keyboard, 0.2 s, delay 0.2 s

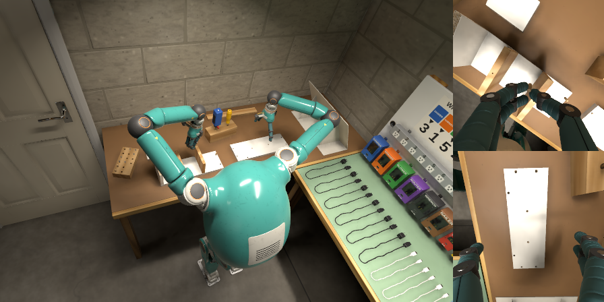R 347 1063 1064, 0 100 1, -40 0 92, 126, tips 0 -81 142, 12 80 143, -12 80 143. L -45 1072 910, -7 100 -2, 56 6 83, 0, tips 0 10 146, 12 -8 147, -12 -7 146. Base. Camera 1234, 9 77 64, 99 -12 0

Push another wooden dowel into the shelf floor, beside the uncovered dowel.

L> d44 f8 s4 x1
